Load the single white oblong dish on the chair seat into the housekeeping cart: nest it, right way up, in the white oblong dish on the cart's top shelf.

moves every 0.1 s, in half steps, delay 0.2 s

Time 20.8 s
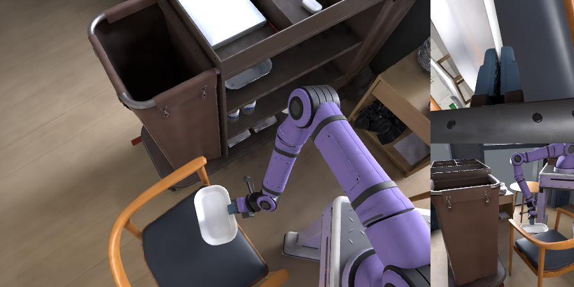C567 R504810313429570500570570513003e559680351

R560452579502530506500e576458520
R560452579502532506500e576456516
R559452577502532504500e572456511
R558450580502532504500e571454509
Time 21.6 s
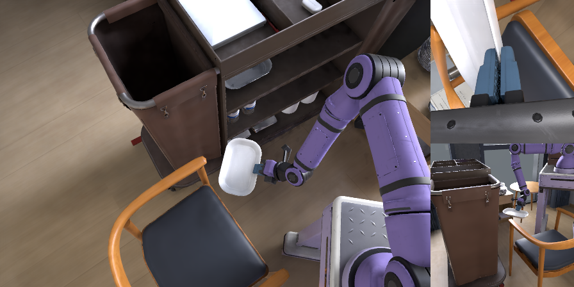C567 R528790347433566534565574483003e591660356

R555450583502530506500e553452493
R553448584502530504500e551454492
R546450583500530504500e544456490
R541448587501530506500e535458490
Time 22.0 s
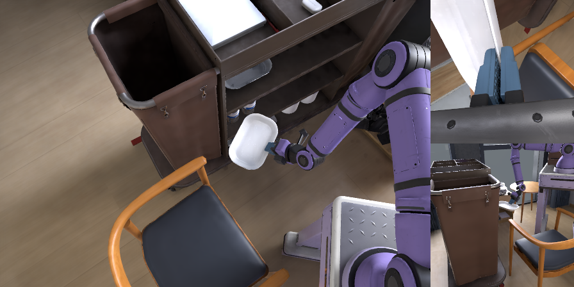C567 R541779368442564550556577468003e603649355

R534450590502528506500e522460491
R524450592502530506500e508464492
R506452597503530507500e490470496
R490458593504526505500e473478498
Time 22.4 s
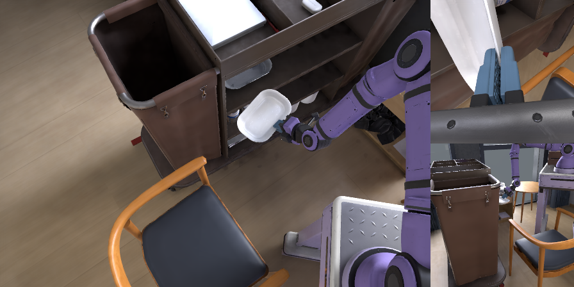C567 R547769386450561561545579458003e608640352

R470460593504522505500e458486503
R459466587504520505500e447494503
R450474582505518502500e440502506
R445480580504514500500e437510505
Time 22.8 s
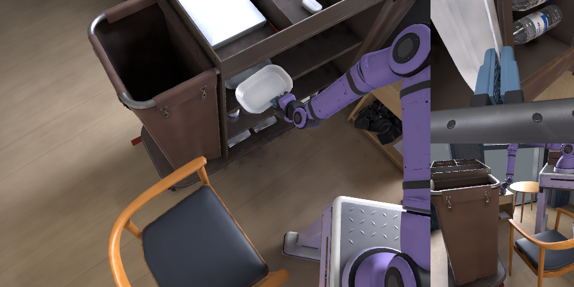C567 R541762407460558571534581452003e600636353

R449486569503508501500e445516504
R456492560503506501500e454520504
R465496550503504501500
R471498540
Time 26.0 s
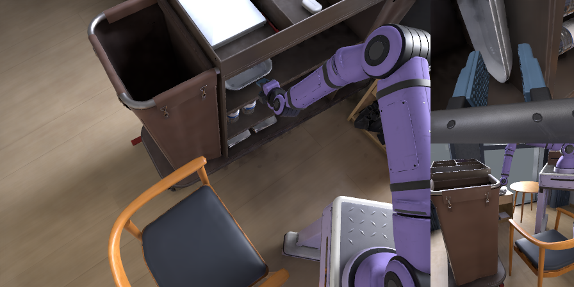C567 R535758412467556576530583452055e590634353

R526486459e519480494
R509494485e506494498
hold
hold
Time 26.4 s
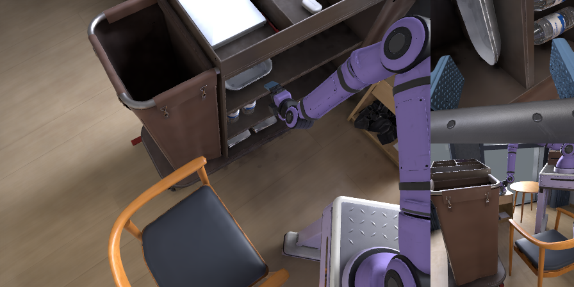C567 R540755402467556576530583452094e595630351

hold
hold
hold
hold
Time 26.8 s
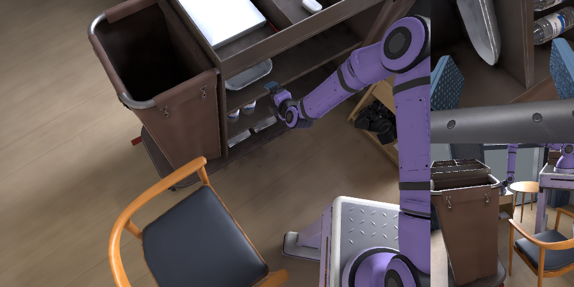C567 R540755403467556576530583452094e595630351

hold
hold
hold
hold
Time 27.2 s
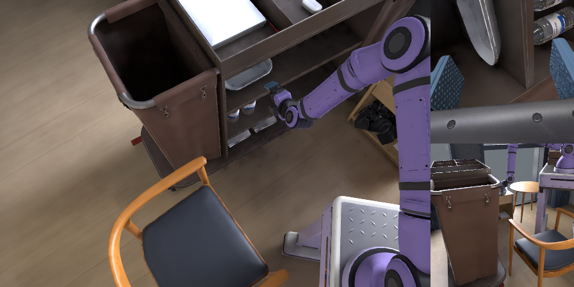C567 R540755403467556576530583452094e595630351

done
